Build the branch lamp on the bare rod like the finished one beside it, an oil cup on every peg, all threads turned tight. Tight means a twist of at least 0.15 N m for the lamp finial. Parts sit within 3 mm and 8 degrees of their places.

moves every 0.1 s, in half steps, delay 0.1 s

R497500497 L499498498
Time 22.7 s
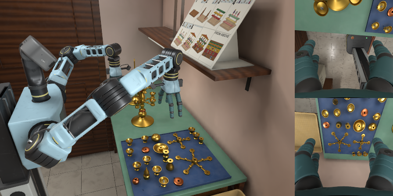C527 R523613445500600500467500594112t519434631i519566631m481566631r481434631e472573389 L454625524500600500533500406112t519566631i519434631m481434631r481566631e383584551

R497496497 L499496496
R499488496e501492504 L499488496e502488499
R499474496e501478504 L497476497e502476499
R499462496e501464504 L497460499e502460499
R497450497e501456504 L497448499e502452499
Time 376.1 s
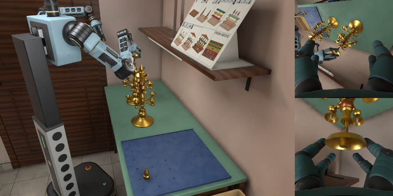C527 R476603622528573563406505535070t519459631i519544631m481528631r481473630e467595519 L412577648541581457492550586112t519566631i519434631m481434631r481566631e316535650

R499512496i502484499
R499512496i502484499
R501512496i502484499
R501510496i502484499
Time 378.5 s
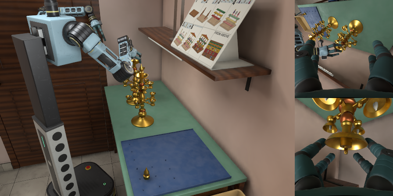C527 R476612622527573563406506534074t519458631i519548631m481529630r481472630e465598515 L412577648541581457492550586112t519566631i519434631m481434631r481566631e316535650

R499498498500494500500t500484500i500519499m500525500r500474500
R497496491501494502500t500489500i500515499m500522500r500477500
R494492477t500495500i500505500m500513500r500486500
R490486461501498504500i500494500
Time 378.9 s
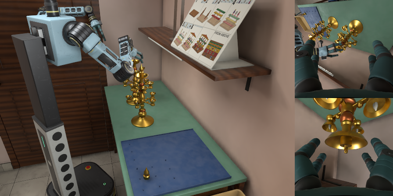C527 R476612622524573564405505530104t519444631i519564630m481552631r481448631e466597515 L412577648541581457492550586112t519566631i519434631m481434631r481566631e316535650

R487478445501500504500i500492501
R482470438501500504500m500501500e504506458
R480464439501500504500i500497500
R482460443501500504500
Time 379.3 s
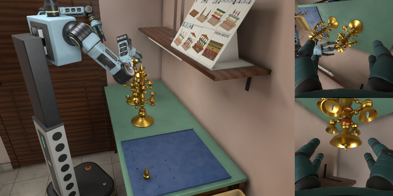C527 R473608613523573565405503530097t519444631i519557631m481555631r481445631e467598508 L412577648541581457492550586112t519566631i519434631m481434631r481566631e316535650

R484460448501500504500
R486468460501500504500
hold
hold
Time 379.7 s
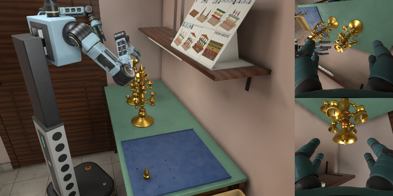C527 R470602606521572566405501530095t519444631i519555631m481555631r481445631e468597502 L412577648541581457492550586112t519566631i519434631m481434631r481566631e316535650

R501498496
hold
Rt500502500i500499500m500499500r500501500
R499492485500502500500t500512500i500488500m500488500r500512500
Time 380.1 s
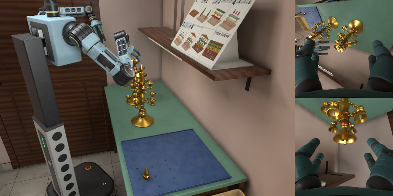C527 R470601605521573565405500530095t519444631i519555631m481555631r481445631e468597502 L412577648541581457492550586112t519566631i519434631m481434631r481566631e316535650

R499484467498504501500t500512500
R514478444494510502500t500512500i500488500m500488500r500512500
R535476426487518505500t500512500i500489500m500488500r500512500
R561482416484528508500t500512500i500488500m500488500r500512500
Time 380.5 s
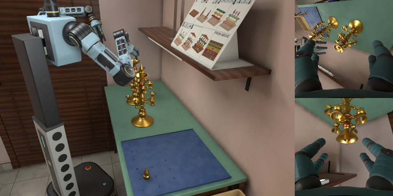C527 R471599599523574563406500533071t519457631i519544631m481544631r481456631e469596499 L412577648541581457492550586112t519566631i519434631m481434631r481566631e316535650

R580490410482536509500t500511500i500488500m500489500r500511500
R590500406484542508500t500503500i500494500m500494500r500506500e508480452
R593504403486546507500t500503500i500496500m500496500r500504500e504482446
R591508399487546507500t500504499i500495499m500495499r500505499e497482439
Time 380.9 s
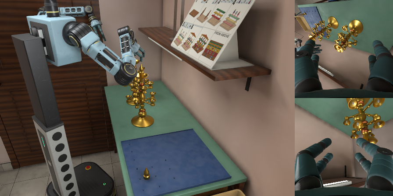C527 R485598584530581551414500552050t519467631i519533631m481533631r481467631e471592492 L412577648541581457492550586112t519566631i519434631m481434631r481566631e316535650

R588510396489546506500t500507499i500490498m500490498r500510498e496480436
R584512391491546505500t500502500i500496500m500496500r500504500e491480433
R582514390494548506500t500498501i500502501m500502501r500498501
R578514387494548506500
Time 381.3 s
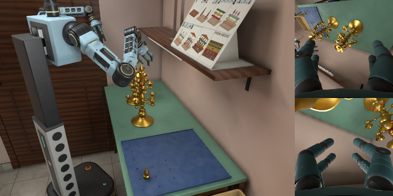C527 R500599567539584537431500572039t519472631i519527630m481527630r481473630e470589480 L412577648541581457492550586112t519566631i519434631m481434631r481566631e316535650

R573516385493548509500
R564520382493548509500i500502500
R554526379493548509500e466500453
R542532379494548508500e453512457
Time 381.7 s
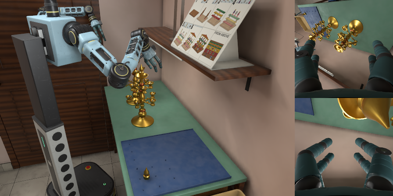C527 R512603547542588523453499588046t519469631i519531631m481531632r481469631e467586469 L412577648541581457492550586112t519566631i519434631m481434631r481566631e316535650

R528540377496548506500e441522460
R514550378497548503500
R501558379497550499500
R491564380498550494500
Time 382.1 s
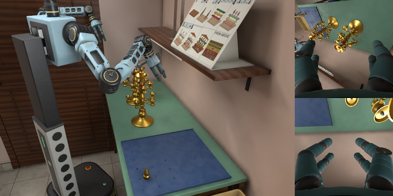C527 R517610527543590510479499598046t519469631i519531631m481531632r481469631e457589462 L412577648541581457492550586112t519566631i519434631m481434631r481566631e316535650

R481568381499548490500
R475570382499546490500
R468572382497544491500
R466572382497544491500
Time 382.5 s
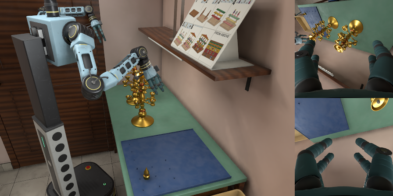C527 R514621507548587498506499600046t519469631i519531631m481531632r481469631e439594455 L412577648541581457492550586112t519566631i519434631m481434631r481566631e316535650

R465572385497542492500
R465570385498540494500
R465570383497538497500
R464568381497536499500
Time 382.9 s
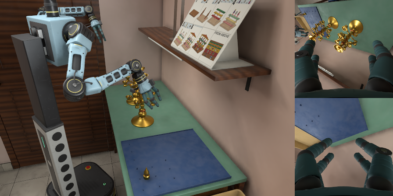C527 R508633488550585486529499596046t519469631i519531631m481531632r481469631e420595453 L412577648541581457492550586112t519566631i519434631m481434631r481566631e316535650

R464566381497534499500
R462566382498532501500
R465564383501532502500
R465564383501530504500
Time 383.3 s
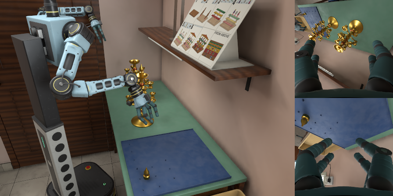C527 R502645467546585475547500588046t519469631i519531631m481531632r481469631e407593453 L412577648541581457492550586112t519566631i519434631m481434631r481566631e316535650

R467564384501530504500
R467566384501528504500
R470566386501528504500
R471566389503526503500
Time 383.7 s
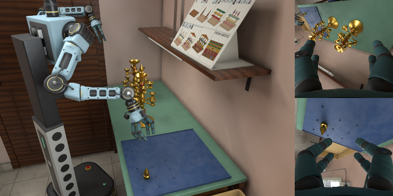C527 R497656448539587469562500579046t519469631i519531631m481531632r481469631e401592454 L412577648541581457492550586112t519566631i519434631m481434631r481566631e316535650

R476566398503524503500
R485560416503518503500
R495550438501512502500
R500534464501506502500
